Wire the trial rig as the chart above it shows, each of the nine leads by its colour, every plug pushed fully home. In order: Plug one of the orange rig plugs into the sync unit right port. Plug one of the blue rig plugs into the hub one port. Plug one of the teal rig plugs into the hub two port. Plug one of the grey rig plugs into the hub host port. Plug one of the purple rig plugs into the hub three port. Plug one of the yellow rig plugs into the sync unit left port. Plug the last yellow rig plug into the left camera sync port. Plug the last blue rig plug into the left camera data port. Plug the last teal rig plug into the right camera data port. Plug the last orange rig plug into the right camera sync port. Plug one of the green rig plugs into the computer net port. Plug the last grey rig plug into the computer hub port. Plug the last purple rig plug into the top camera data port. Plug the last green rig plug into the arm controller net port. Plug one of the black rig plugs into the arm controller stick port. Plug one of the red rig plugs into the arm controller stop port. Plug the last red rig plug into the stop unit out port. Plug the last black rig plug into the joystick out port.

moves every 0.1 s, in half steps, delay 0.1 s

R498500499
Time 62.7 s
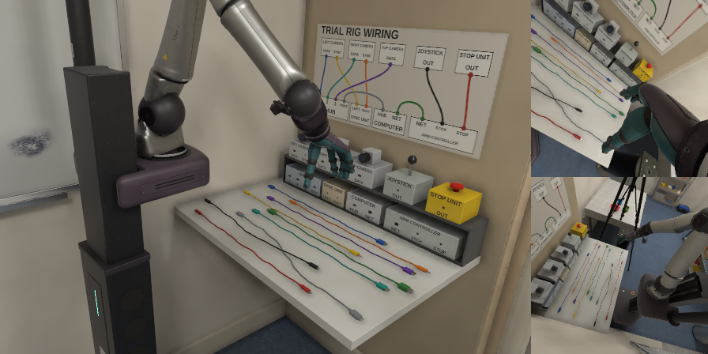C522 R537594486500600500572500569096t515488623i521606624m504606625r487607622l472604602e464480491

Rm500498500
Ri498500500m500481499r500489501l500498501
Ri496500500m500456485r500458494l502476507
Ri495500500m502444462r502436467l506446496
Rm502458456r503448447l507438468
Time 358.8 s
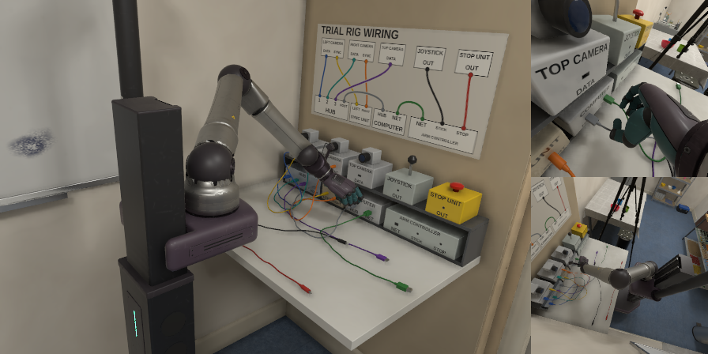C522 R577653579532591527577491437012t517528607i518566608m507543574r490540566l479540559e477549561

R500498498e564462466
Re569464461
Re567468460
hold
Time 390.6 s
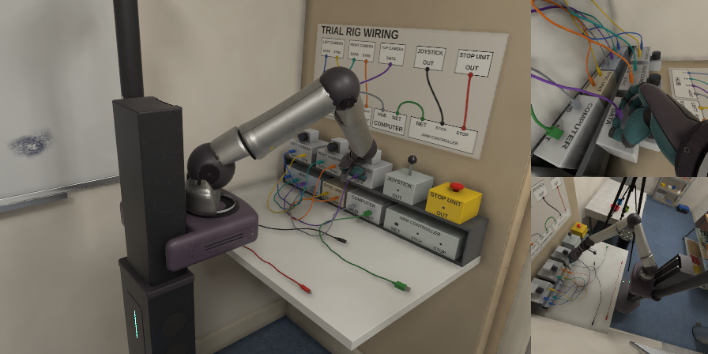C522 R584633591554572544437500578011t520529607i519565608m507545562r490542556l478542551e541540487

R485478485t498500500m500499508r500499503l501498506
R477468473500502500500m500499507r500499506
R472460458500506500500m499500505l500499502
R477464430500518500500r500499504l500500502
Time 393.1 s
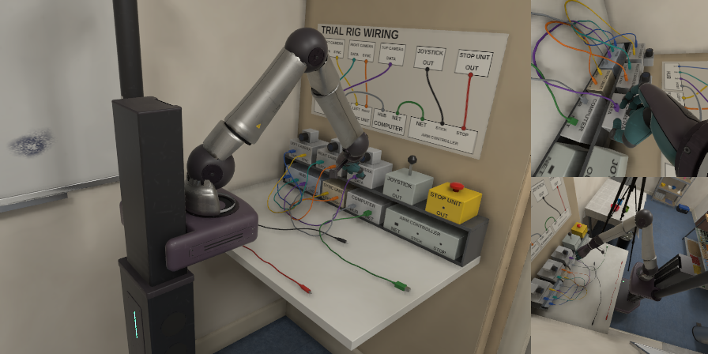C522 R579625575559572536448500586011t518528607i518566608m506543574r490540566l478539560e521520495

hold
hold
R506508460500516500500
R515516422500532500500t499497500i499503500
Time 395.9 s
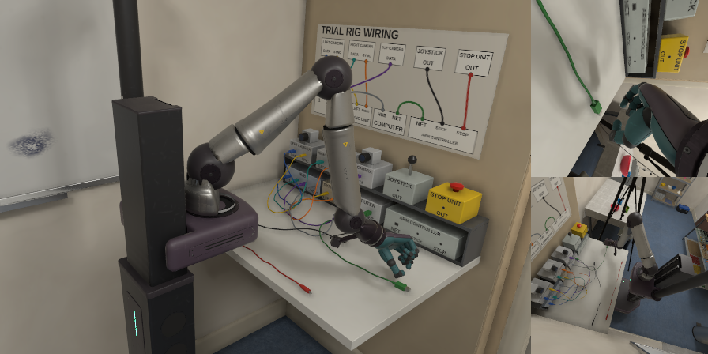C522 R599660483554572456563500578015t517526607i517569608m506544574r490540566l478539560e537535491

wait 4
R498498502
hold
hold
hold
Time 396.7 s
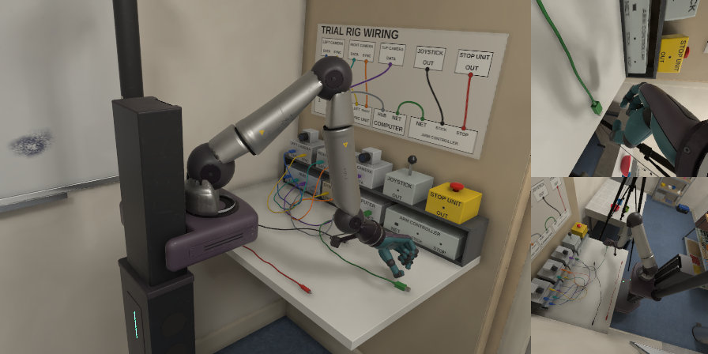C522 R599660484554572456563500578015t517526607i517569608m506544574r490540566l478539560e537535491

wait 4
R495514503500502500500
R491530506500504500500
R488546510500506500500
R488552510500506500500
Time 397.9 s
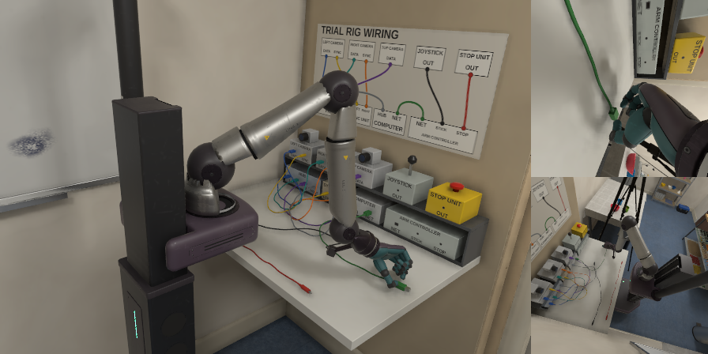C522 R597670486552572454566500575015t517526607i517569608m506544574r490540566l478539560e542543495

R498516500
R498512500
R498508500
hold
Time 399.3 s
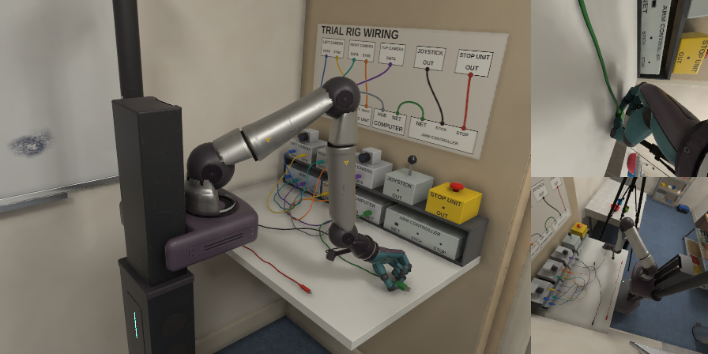C522 R597673486552572454566500575007t517530606i518562608m506543574r490540566l478539560e544547497

Ri501495500
Ri501495500
Ri500495500
Ri500495500
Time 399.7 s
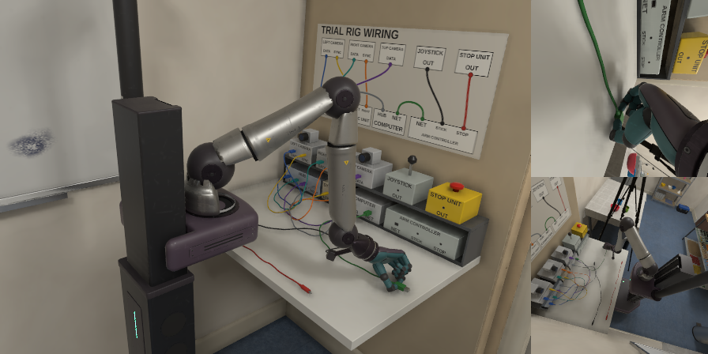C522 R597673486552572454566500575009t517527606i519558608m506543574r490540566l478539560e544547497

Rt500502499i500499499
Rt501505498i501498498m500500498r500500498l500500498
Rt501507498i501496497m500500497r500500497l501500497
hold
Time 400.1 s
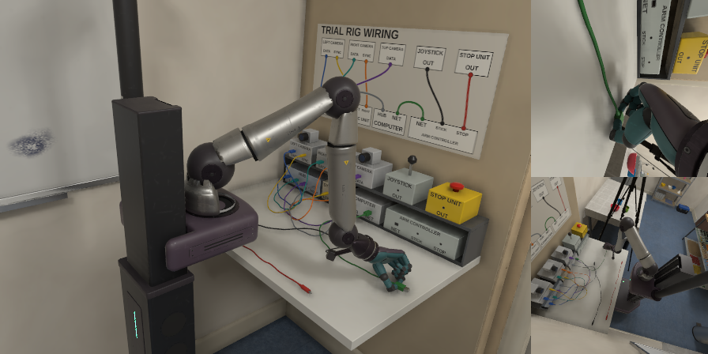C522 R597673486552572454566500575007t517528606i519557607m506543574r490540565l478539559e544547497

Rt500504498m500500497r500500497l501501497
Ri501493497m500500497r500500497
Rm500500497l500500498
Rm500500497r499500497l500500498
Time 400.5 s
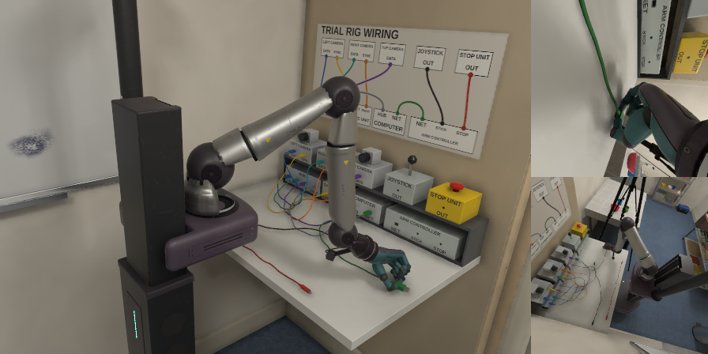C522 R597673486552572454566500575006t517530607i518558608m506544569r491540561l479540555e544547497

hold
Rm500500497r500501497l500501498
hold
Rm500500497r500501498l500501498
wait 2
R498492500t501509495i503487493m500501500r500501500
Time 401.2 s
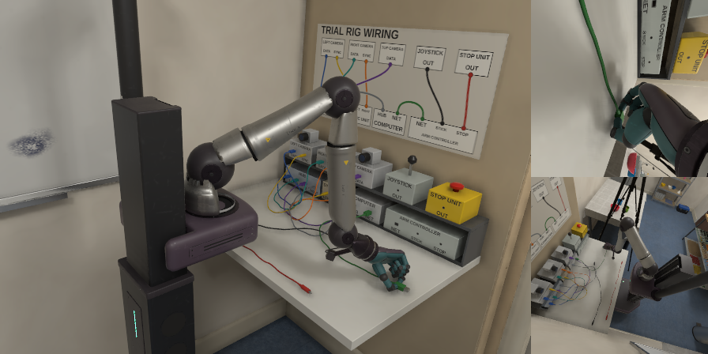C522 R597673486552572454566500575006t517530607i518558608m506544564r490541557l478541552e544547497

R498480500t501517491i504480487m500501501l500500501
R498462502500498500500t502521488i505477483m500501500e480466488
R497446506500494500500t501518489i505478485m500501499r499501499l500501499
R497434518500486500500t501514491i504481488m500501498r499501498l500501498
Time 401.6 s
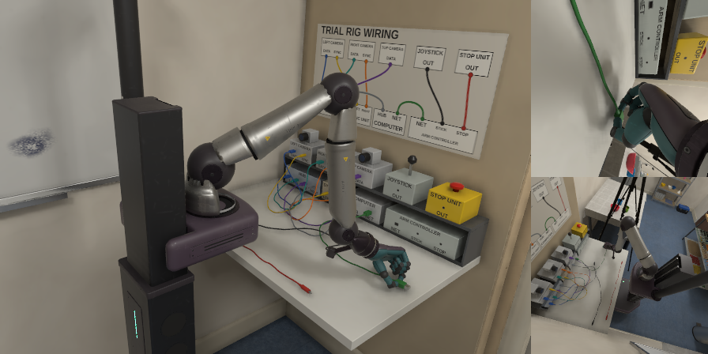C522 R597670486552572454566500575005t518531607i519558609m506545564r490542557l478541552e542545496

R496430532500476500500t500510494i503485492m500501498
R493440546500466500500i503485491m500500499r500501499
R493454556502458500500
R492472562502454500500
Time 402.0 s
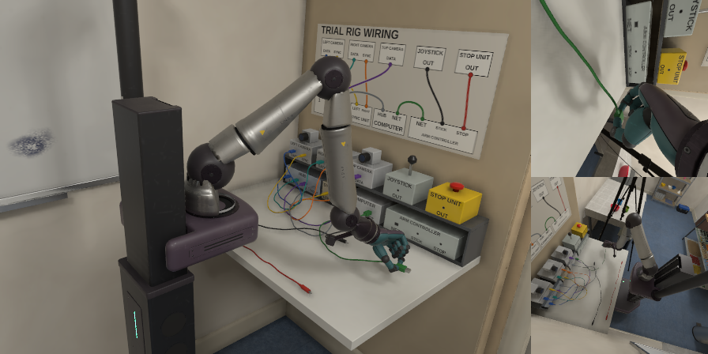C522 R597660492558572461556500583006t518531608i518558609m506546562r490543555l478542550e536535494

R494484564500452500500t499511493i503484490
R494488564500450500500t500514491i504482488m500500501l501500501
R494492564500450500500t500516490i504480486
R494492564502450500500t501518489i504478484
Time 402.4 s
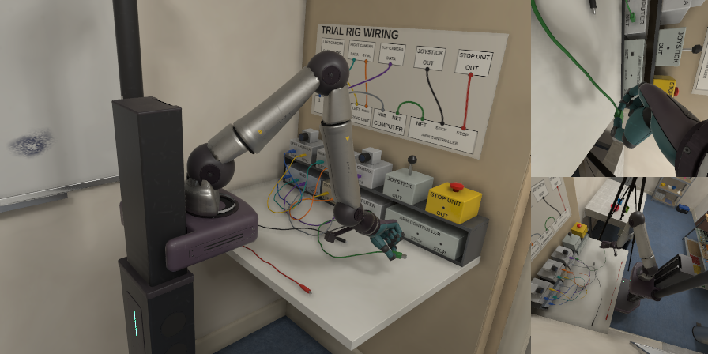C522 R596657502566572477532501595006t518531608i519558609m506545562r490543555l478542551e534532490

R494492564502450500500t501520487i505476482
R494492564502450500500t502523485i506474480
R496492564500450500500
R496492562500452500500
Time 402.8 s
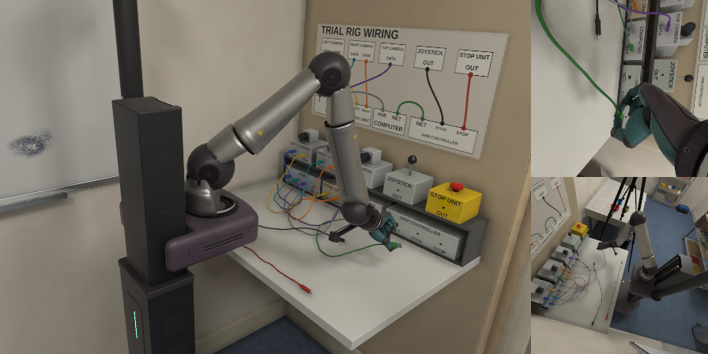C522 R596656514569572496505500600005t517531608i518558609m506545563r490543555l478542551e535532487

R496492562500452500500i506474479
R496492564500450500500
R496492564500450500500
R497494567500450500500
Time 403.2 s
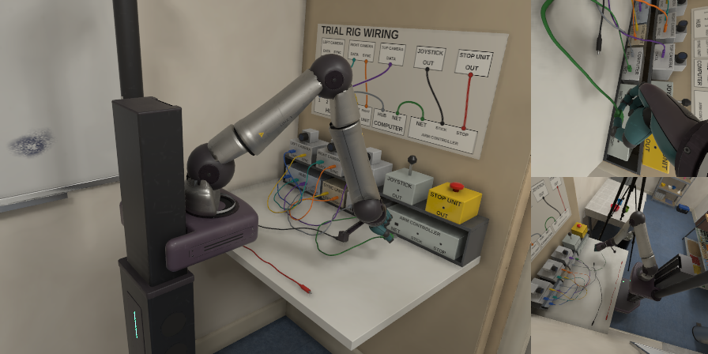C522 R596655525568572515478500598005t517531608i518558610m506545563r490543555l478542551e536533487

R499496565500450500500
R505500570502450500500
R514506576500452500500
R527520579500460500500t501518488i505477483m500500499
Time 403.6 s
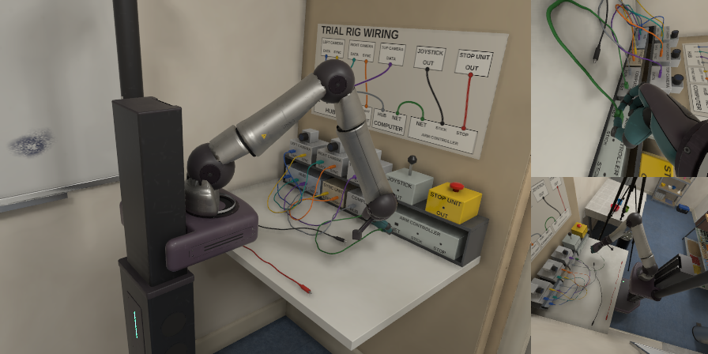C522 R596654536562572533453500588005t517531608i518558610m506545563r490543555l478542551e538537490

R539532579500468500500t500515490i504480486l500500499
R544538566500480500500t500510493i503483489
R543536551500488500500t500509494i503484490
R534530535
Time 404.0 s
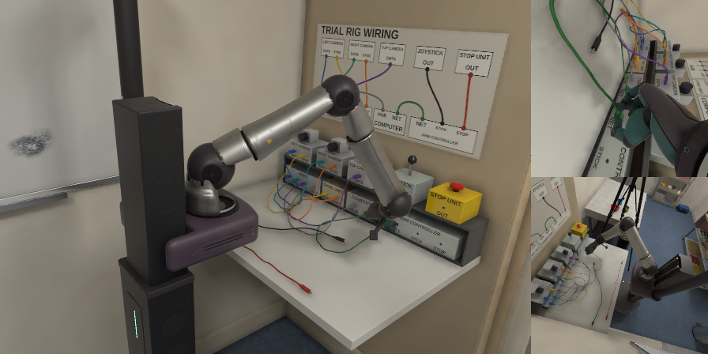C522 R602659548555572543438500579005t517531608i519558610m506545562r490543555l478542550e543546497

R526522523l500500501
R515514515
hold
hold
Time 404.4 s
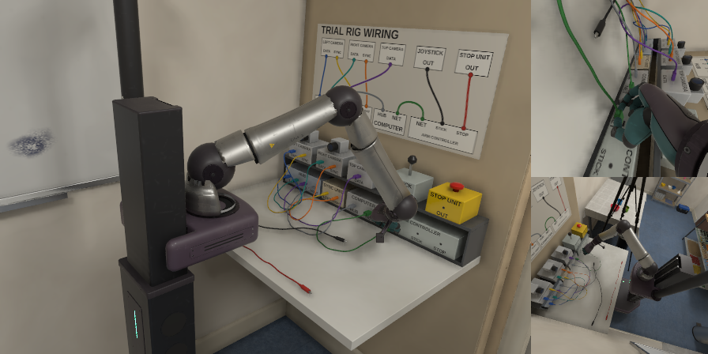C522 R606663552554572544437500578005t517531608i519558610m506545562r490543555l478542551e546553500

hold
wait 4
R503498505504498503500
R506496509505498507500
R510496512
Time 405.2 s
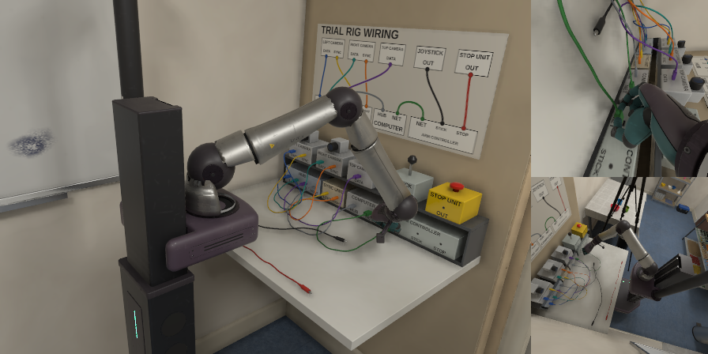C522 R607663553554572544437499578005t517531608i519558610m506545562r490543555l477542551e546553500

R508496510503498505500
R507496507
R505498505
R505498505
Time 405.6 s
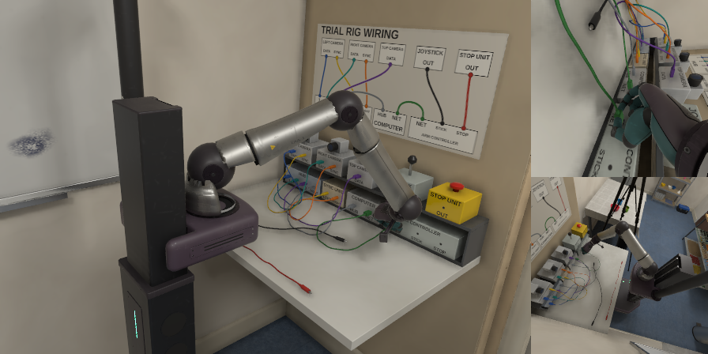C522 R608663555551573546436496577005t517531608i519558610m506545562r490543555l477542551e547555501

R505498505
R505498505
Rt500510493i503483488m500500501e503504496
Rt500513492i504481487
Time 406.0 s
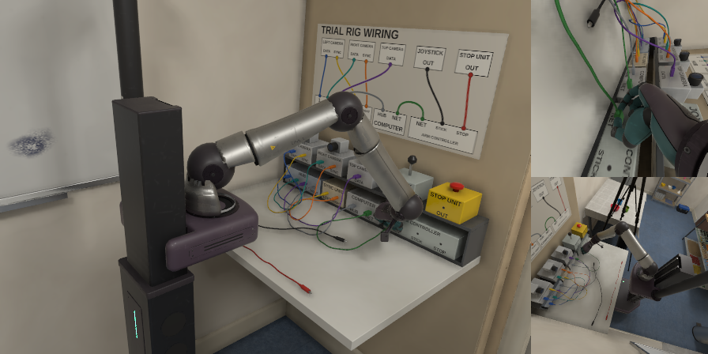C522 R609663556551573546436496577005t517531608i519558610m506545562r490543555l477542551e547556501

Rt500515491i504479485
Rt501518489i505477483
R502498500t501520487i505476481
Rt502522486i506474479
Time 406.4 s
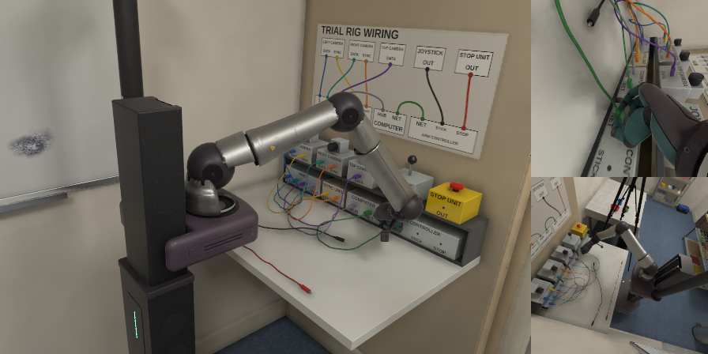C522 R609663556551573546436496577005t517531608i518558609m506545563r490543555l477542551e548556501

hold
hold
hold
hold
hold
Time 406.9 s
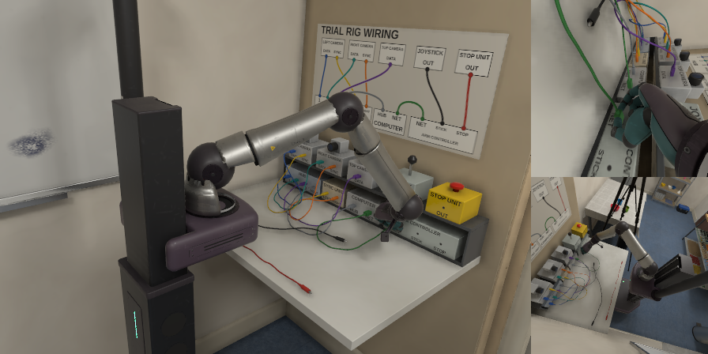C522 R609663556551573546436496577005t517531608i519558609m506545563r490543555l477542551e548556501

R501498504500508500500
R503498507500514500500
R504496509500514500500
R507496507500508498500
R509498504500490498500
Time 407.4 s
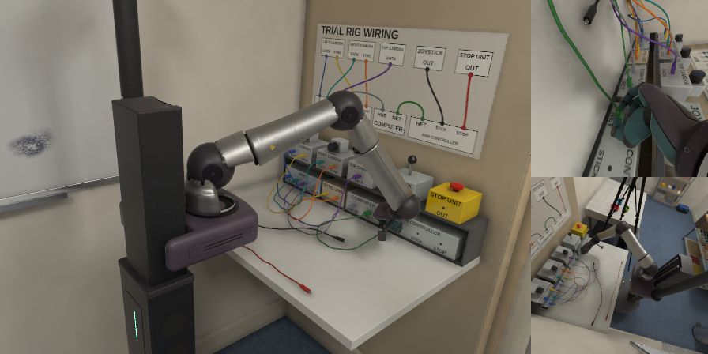C522 R609663556553573544440496580005t517531608i519558609m506545563r490543555l477542551e547555501

R513498498500474498500
R513498498500474500500
R512498502
R511498506500500500500
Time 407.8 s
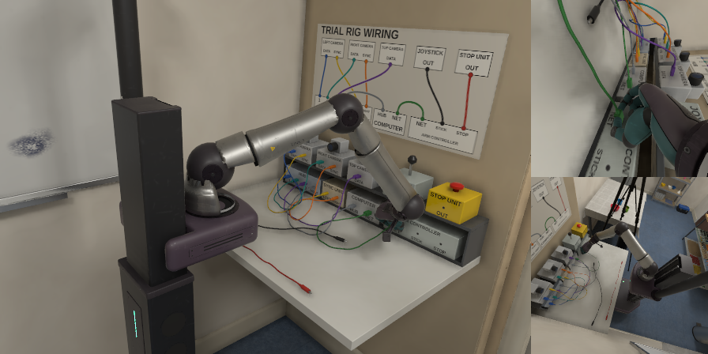C522 R610663556550572548433496574005t518531608i519558609m506545563r490543555l477542551e548558501

R510498510500512500500
hold
R508498510500510498500
R509498508
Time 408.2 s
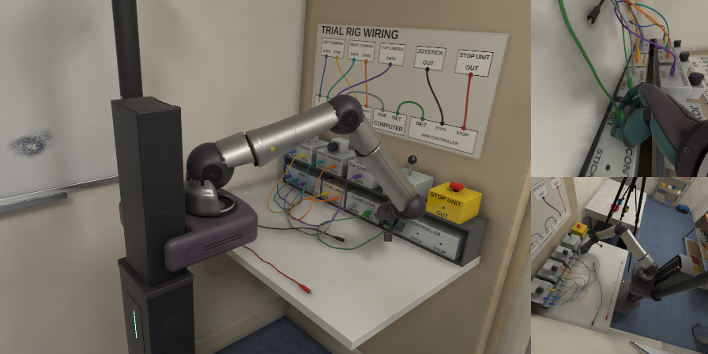C522 R610663556550573547435496576005t518531608i519558609m506545563r490543555l477542551e548558502

hold
hold
hold
R511496508500508500500
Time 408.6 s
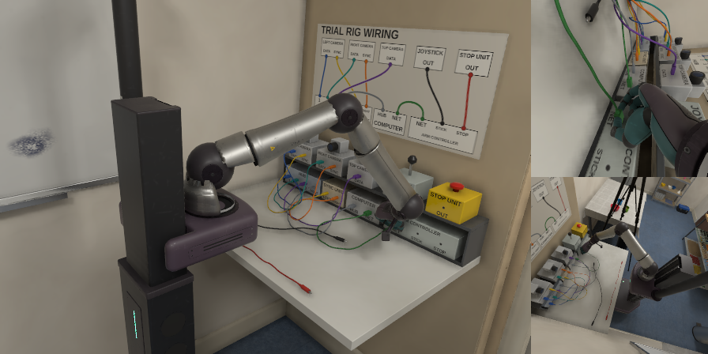C522 R610663557551572546436497577005t518531608i519558609m506545563r490543555l477542551e548557502

R510496512500514500500
R510496512500514500500
R511498508500508500500
R511498504500490498500
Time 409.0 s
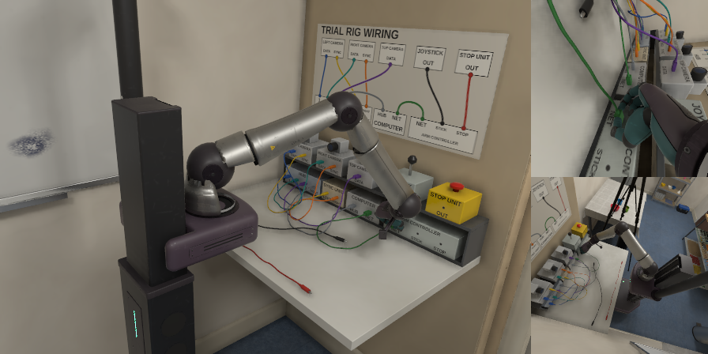C522 R611663557554573543440497580005t518531608i519558609m506545563r490543555l477542551e547556502

R516498501500474498500
R516498501500474498500
R514498503500484500500
R511498506500502500500t502523484i505475481
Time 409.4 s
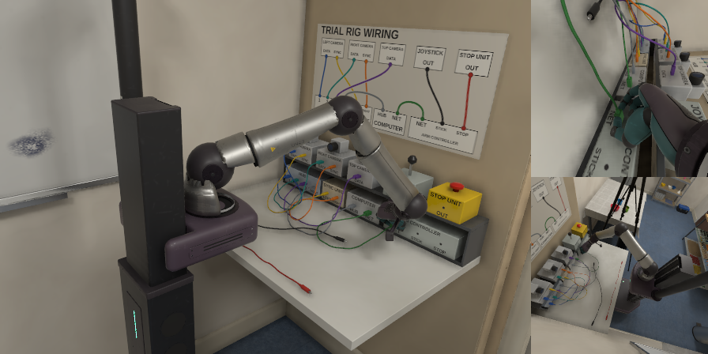C522 R611663557549573548432497573005t518532607i519559609m506545563r490543555l477542551e548559502

R509498508500512500500
hold
hold
R509498506500504498500
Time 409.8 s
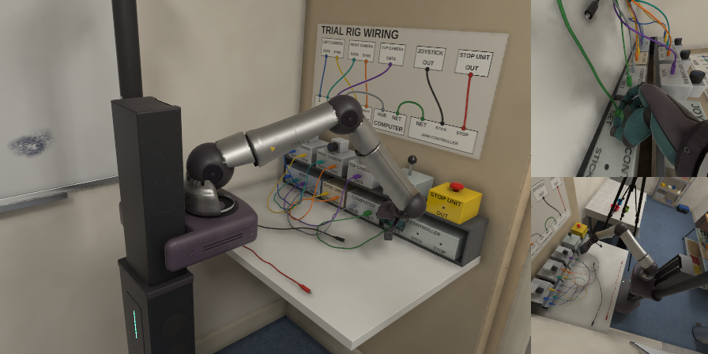C522 R611663557550573546435497576005t519532607i519559609m506545563r490543555l477542551e548559502

hold
hold
R509498506
R509498506502502500500
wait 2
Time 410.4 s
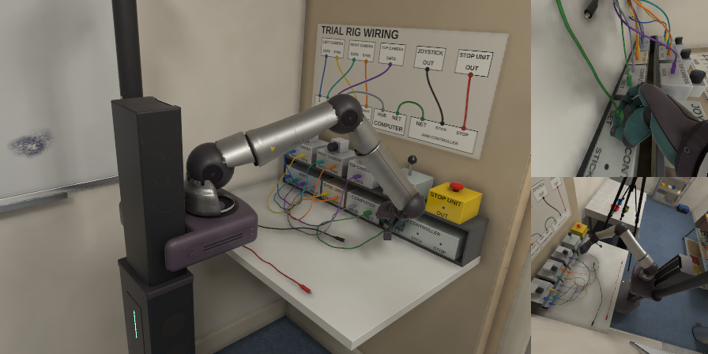C522 R611663557551573546436497576005t519532607i519559609m506545563r490543555l477542551e548558502

R511498508
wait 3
R507498505
R504498503t501518489i503480487
R500498502t500507497i501492497
R496498499t500499500i500501500e500496492
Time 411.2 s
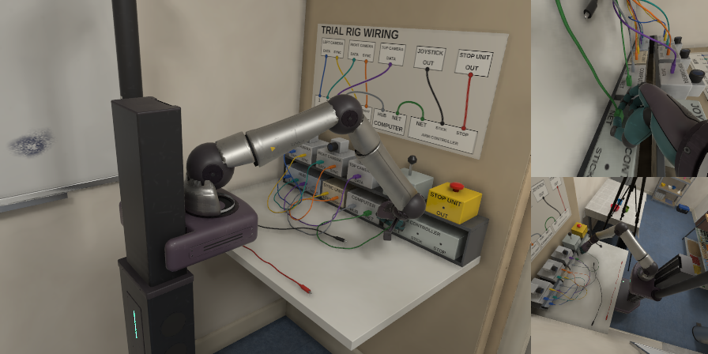C522 R611663557551573546436496577005t519532607i519559609m506545563r490543555l477542551e548558502

Rt500497500i500503500
Rt500494500i499505500
Rt499493501i498508499m500499505r500498504l501498503
R494496497t499495499i499505499m500498507l501497504
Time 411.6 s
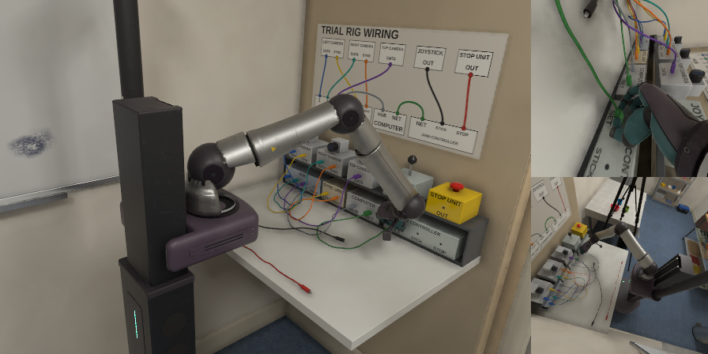C522 R611663557551572546436496577010t519529608i519561609m506545563r490543555l477542551e548558501

R489488492t499501499m500498507r500498507l501499504
R482478486t500504498m500500506r500499503l501498503
R472464478t500504499i500499499m500500504l501498503
R459452468m500500503r500500502l501499503
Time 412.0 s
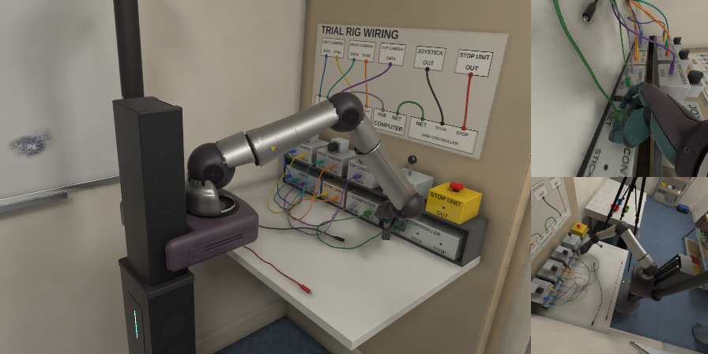C522 R610661557551572546436496577014t518526607i518566608m506543571r490541562l478540555e547556501

R440440452m500500502r500501503
R420436441500502502500r500500502
R393444454500508510500r500500502l500500501
R374458477500516518500t500499500i500501500l500500501
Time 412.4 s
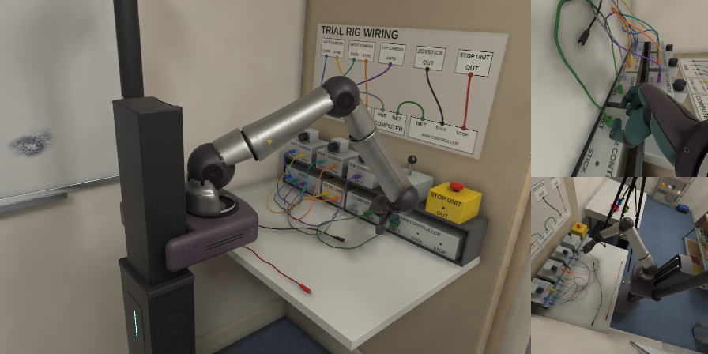C522 R602653550552572546436496577011t518528606i518566607m506543574r490541564l479539558e542545497

R365474510503526527500l500500501e449430492
R367486535504530533500r500499501e453442501
R370492552503534537500e460454508
R371496556503534537500
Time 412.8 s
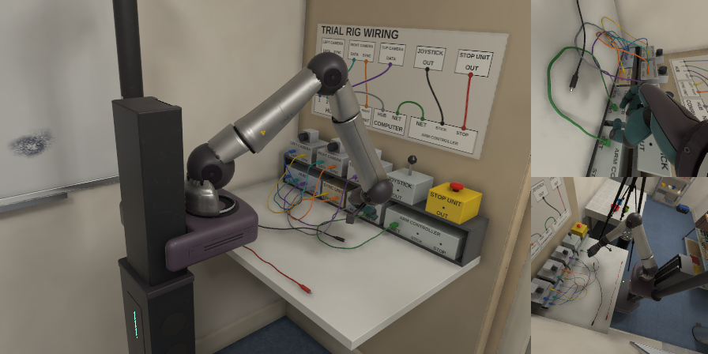C522 R582648549548578541447488584012t518528606i518566608m506544574r490541565l479539559e534532495

R372496558502536539500
R372498558502536539500
R372498558504536540500
R372498558505536538500
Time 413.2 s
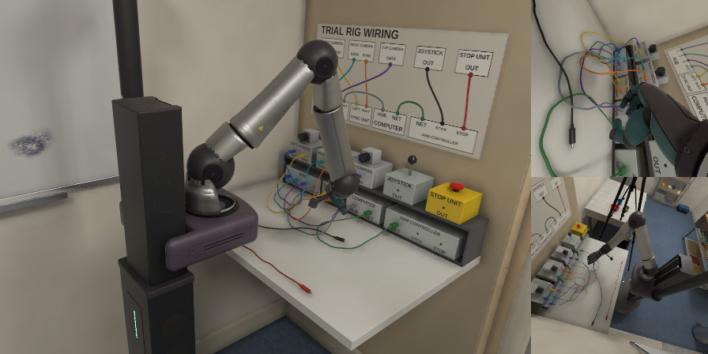C522 R562648559538586534468477592012t518528606i518567608m506544574r490540566l479539559e528526498

R373498557505536538500
R375498557503536537500
R375498557503534537500
R375498557503534537500
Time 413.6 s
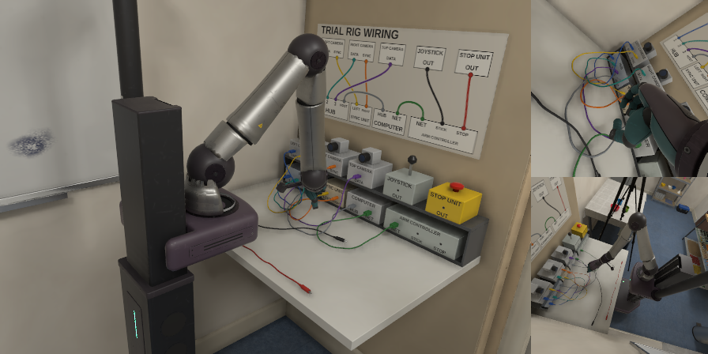C522 R541648568525592530492471595012t518528606i518567608m506544574r490540566l479539559e523524504

R375498557503536537500
R375498555505536538500
R375500555505536538500
R375500553505536538500
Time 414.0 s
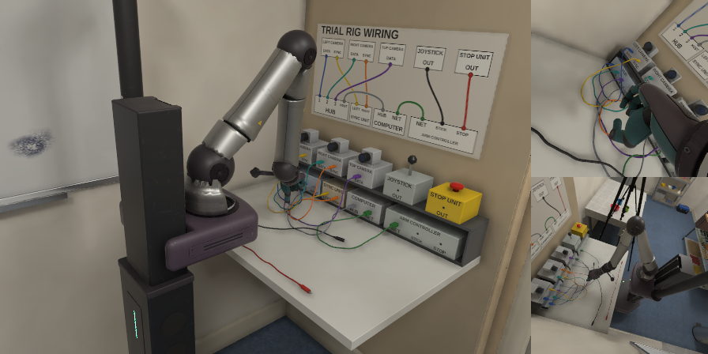C522 R521648578511595529517470594012t518528606i518567608m506544574r490540566l479539559e517522513

R375500555503536537500
R375500555503536537500
R375500555503536537500
R375500553503538537500
